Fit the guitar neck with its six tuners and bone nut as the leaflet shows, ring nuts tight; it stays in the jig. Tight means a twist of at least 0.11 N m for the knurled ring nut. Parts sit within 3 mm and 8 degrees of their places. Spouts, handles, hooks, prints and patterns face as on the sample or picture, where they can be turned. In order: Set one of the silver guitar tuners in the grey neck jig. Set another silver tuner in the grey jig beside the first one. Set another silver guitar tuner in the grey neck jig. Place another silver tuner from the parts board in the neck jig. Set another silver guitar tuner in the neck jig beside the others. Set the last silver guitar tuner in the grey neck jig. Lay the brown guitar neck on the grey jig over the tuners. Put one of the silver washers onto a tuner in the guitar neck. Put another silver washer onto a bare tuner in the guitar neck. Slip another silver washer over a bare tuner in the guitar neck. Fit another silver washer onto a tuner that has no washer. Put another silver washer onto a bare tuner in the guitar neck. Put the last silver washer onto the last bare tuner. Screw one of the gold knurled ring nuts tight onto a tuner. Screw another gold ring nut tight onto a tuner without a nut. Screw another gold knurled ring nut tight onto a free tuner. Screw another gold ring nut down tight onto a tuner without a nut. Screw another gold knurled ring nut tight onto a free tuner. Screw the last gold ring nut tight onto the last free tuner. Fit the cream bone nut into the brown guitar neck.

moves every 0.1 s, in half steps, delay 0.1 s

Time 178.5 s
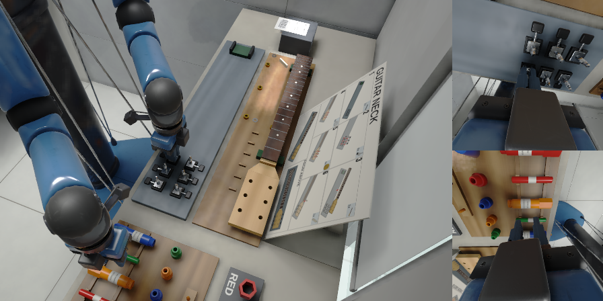C555 R447666297500600500401500517024e403627360 L469676368498600503467502406006e443622441

L500504500
L500504500
hold
hold
L500502500500500500518
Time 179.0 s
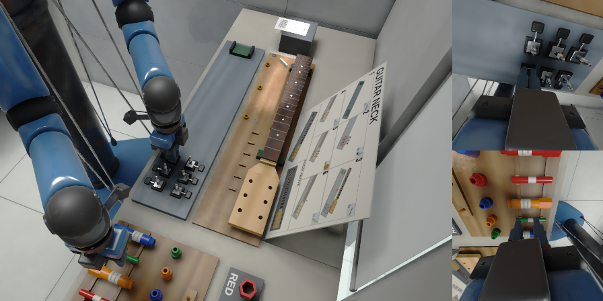C555 R447666297500600500401500517024e403627360 L469677368500600500467500406006e442622442

hold
hold
hold
hold
hold
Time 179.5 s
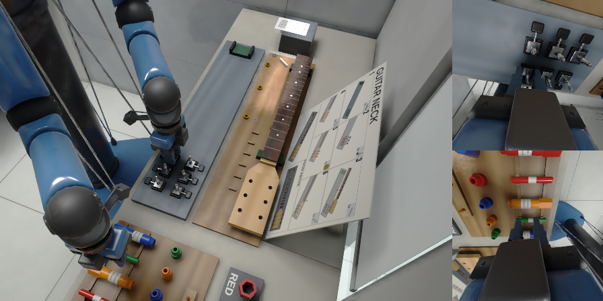C555 R447666297500600500401500517024e403627360 L469677368500600500467500406024e442622442

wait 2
L498480501
L500462500
L500456500
L501460502
